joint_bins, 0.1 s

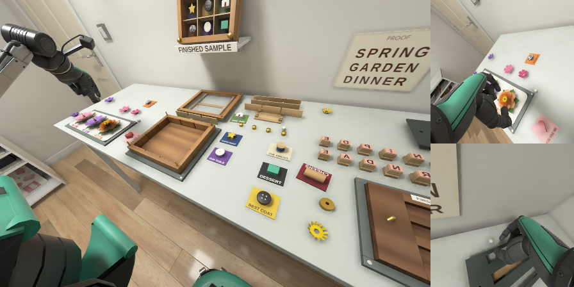R joints 110 33 -91 51 -118 68 -108, 783 -312 867, 13 14 -98, 72 -70 0, 10, tips 15 28 124, 15 63 125, 6 43 73, -10 40 65, -21 39 58. L joints 111 103 -70 88 64 -86 41, 402 703 972, 1 -1 -100, -49 -87 1, 24, tips 16 -20 106, 16 -74 108, 6 -44 74, -10 -40 66, -21 -39 60. Torso joints 128. Base. Head 31 30. Camera 202 47 1164, 57 45 -69, 50 -86 -15

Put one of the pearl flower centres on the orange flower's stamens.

127 125 129 121 129 125 126 24 128 128 128 128 131 128 128 128 130 128 128 130 128 128 129 128 128 128 128 128 128 128 64 128 128 128 128 128 128 128 128 128 128 128 128 128 128 128 128 128 128 128 128 128
